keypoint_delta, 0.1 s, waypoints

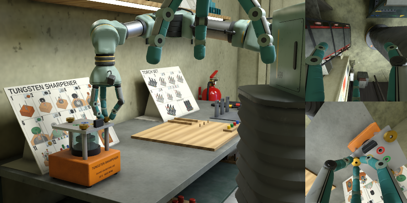R -142 209 1054, 0 100 0, -98 0 20, 20, tips 0 -17 148, 16 10 148, -16 10 147. L 74 11 488, 0 100 0, 2 0 100, 142, tips 0 82 147, 71 -41 147, -71 -41 147. Base. Camera 397, 0 16 99, 100 0 0

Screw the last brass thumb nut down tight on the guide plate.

R500500500482501503517501496t500510495i487492492m513492493 L499500500501501499501500499 B500500500
